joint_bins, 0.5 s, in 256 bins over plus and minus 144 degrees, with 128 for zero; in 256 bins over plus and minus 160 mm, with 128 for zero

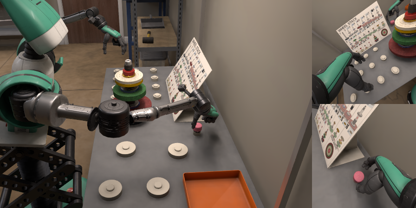R joints 101 32 -94 53 114 -51 -13, 710 -149 848, -14 22 -96, 86 51 -1, 61, tips 15 9 124, 24 85 125, 6 85 125, -10 41 66, -21 39 60. L joints 110 106 -75 125 106 -71 9, 408 354 998, -4 -16 -99, -97 26 0, 80, tips 15 1 124, 24 -94 125, 6 -95 125, -10 -40 66, -22 -39 59. Torso joints 167. Base. Camera 299 -1087 1574, 19 82 -53, 97 -22 0

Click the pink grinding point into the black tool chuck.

127 128 127 128 128 130 128 139 128 133 128 128 123 128 128 123 128 128 128 128 128 128 128 128 128 128 128 128 128 128 213 128 128 128 128 128 128 128 128 128 128 128 128 128 128 128 129 128 128 128
